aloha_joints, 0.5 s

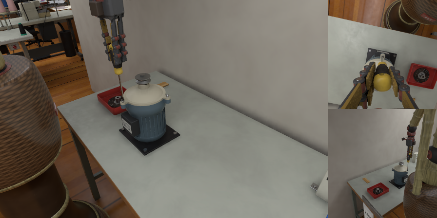R joints 14 -6 35 113 -1 37 139, 426 -102 370, 0 -1 -100, -46 89 -1, 31. Torso joints 384. Base. Camera 278 -806 623, 33 76 -55, 90 -43 -5
[0.251, -0.104, 0.616, 1.978, -0.012, 0.646, 2.421, 0.23, 0.384, 0.000, 0.000, 0.000]

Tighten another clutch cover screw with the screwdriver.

[0.256, -0.120, 0.605, 1.985, 0.001, 0.670, 2.404, 0.00, 0.384, 0.000, 0.000, 0.000]
